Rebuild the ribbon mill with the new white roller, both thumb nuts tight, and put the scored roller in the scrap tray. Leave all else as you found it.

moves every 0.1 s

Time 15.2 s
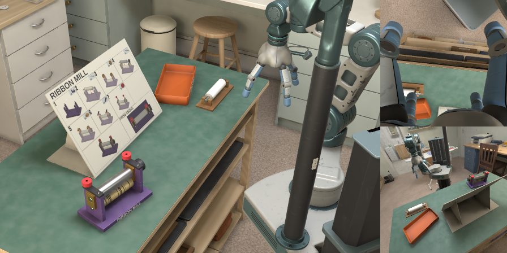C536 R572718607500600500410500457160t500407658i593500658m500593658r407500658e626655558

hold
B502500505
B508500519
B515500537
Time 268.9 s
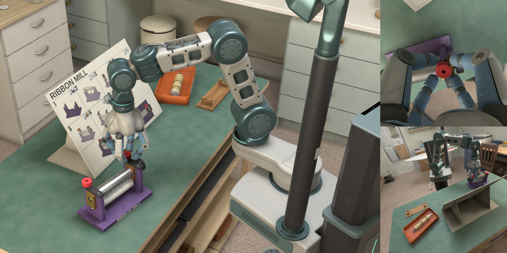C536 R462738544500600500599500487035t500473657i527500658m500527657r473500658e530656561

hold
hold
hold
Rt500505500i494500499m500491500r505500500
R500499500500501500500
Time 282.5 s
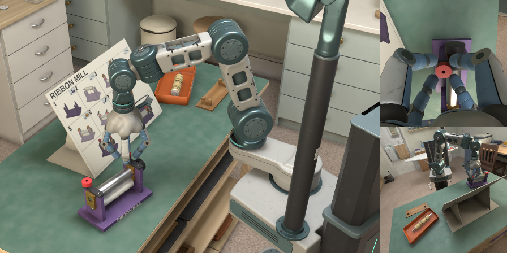C536 R462738544500600500519500402034t500473657i526500657m500527657r473500657e531655559

R500500500501443500500
R500500500500446500500
R501500500500466500500
R500500500500487501500
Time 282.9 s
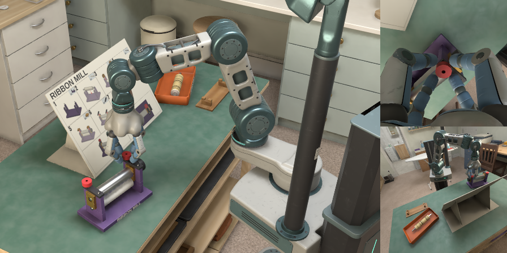C536 R462739544500600500579500438034t500473657i526500657m500527657r473500657e530655560

hold
hold
R501500501500502500500t500505500i496500500m500495500r505500500
Rr510500500
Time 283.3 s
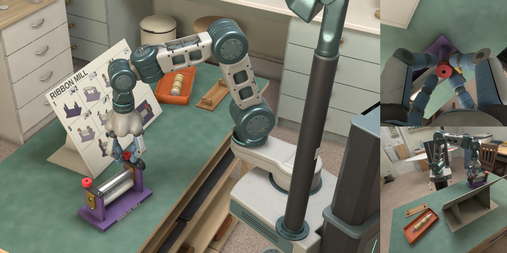C536 R462738544499600500580501439033t500474657i526500657m500526657r474500657e531655560

R500500500500502500500t500505500m500495500r504500500
R500500500500504500500t500505500i496500500m500495500
R500500500500514500500t500499500i496500501m500499500r499500500
R500500500500526500500t500506497i492500497m500491496r510500496
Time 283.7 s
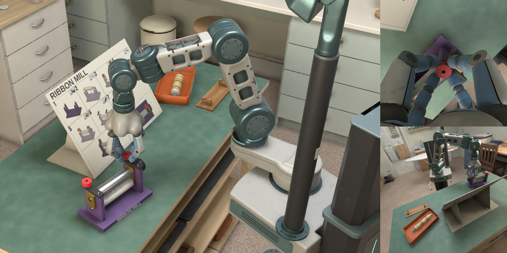C536 R462738544499600500573501432025t500478658i522500658m500522658r477500658e531655560

R500500500500540500500t500517491i477500487m500475486r527500486
R500500500500551500500t500525484i465500474m500462473r538500474
R500499500499556500500t500526484i463500472m500461471r540500471
R500499500499558500500
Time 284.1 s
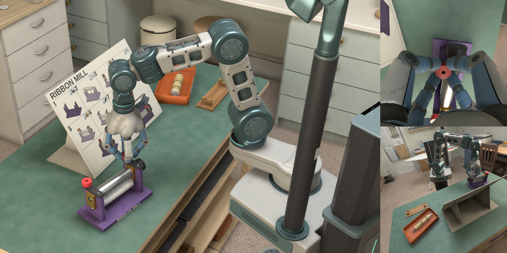C536 R462739544499600500513500401019t500481656i519500656m500519657r480500657e531654559

R500499500500558500500
R500499500500557499500
R500499500500557500500
R500499500500558500500
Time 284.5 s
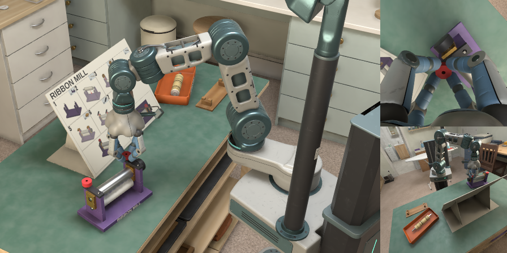C536 R462739544499600500434500425019t500481656i519500656m500519657r481500656e531654556

R500499500500558500500
R500499500499557500500
R500499500499557500500
R500499500499558500500
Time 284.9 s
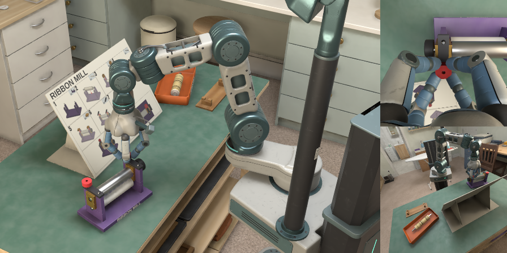C536 R462739544499600500400499500019t500481656i519500656m500519657r481500657e531653554

R500499500500558500500
R500499500500557500500
R500499500499557500500
R500499501499558500500
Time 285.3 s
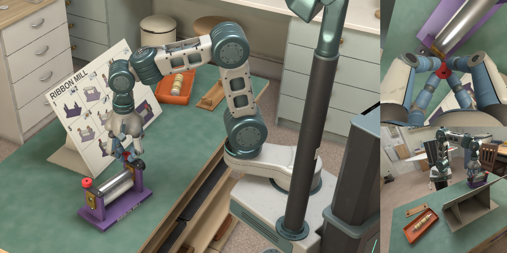C536 R462739544500600500433500575019t500481656i519500656m500519657r481500657e531653550

R500499500500558500500
R501499500500558500500
R501499500500558500500
R501499500500558500500
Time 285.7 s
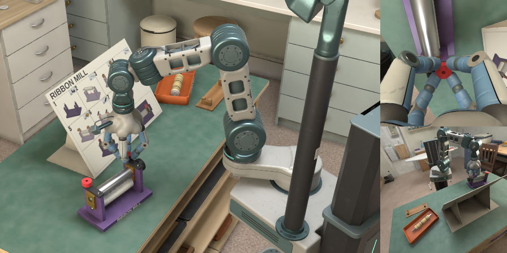C536 R462739544500600500512500599019t500481656i519500656m500519656r481500656e531653547

R501499500500558500500
R501499500500556501500
R501499500500544501500
R500500500500496500500
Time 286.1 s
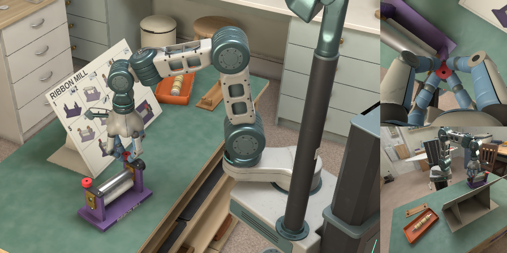C536 R462739544499600500575501566019t500481656i519500656m500519656r481500656e532652543

hold
hold
hold
hold
